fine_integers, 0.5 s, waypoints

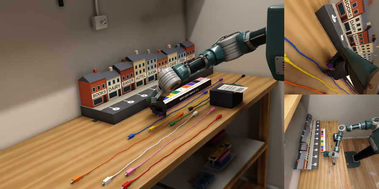R 593 11 15, 1 -42 -91, 100 1 0, 13, tips 14 27 124, 15 66 125, 6 43 74, -10 40 66, -21 39 60. Base. Camera -220 1047 550, 62 -71 -32, -77 -64 -8
59329,1061,1456,19683,19938,-4249,1267,1402,2704,12444,1528,6606,12511,610,4336,7449,-1001,4026,6630,-2146,3923,5985,0,0,0

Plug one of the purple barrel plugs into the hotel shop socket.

59303,917,1300,19679,19950,-4278,0,1497,3714,12465,1517,5942,12538,603,4328,7450,-1004,4028,6634,-2123,3924,5996,3,3,-2
